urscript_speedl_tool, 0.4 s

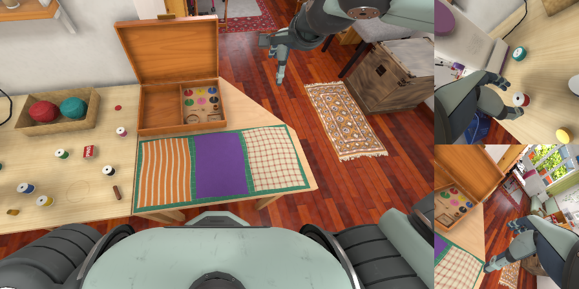R 146 295 373, 0 100 0, 0 0 100, 81, tips 13 -10 103, 18 89 104, 3 90 105, -11 90 102. L -739 555 87, 0 100 -1, 89 0 -46, 50, tips 13 -8 104, 20 -71 105, 5 -71 105, -8 -34 56. Base. Head 0 62. Camera 1363, 0 88 47, 100 0 0

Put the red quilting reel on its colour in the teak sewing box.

speedl(in_tool([0.000, 0.000, 0.000, 0.00, 0.00, 0.00]), a=5) # right
rq_move(0) # right
set_thumb([0.000, 0.000, 0.000]) # right
set_index([0.000, 0.000, 0.000]) # right
set_middle([0.000, 0.000, 0.000]) # right
set_ring([0.000, 0.000, 0.000]) # right
speedl(in_tool([0.007, 0.004, 0.064, 0.01, -0.01, 0.02]), a=5) # left
rq_move(96) # left
set_thumb([0.000, 0.000, 0.000]) # left
set_index([0.000, 0.000, 0.000]) # left
set_middle([0.000, 0.000, 0.000]) # left
set_ring([0.000, 0.000, 0.000]) # left
set_base([0.000, 0.000, 0.000])
set_head([0.00, 0.00])
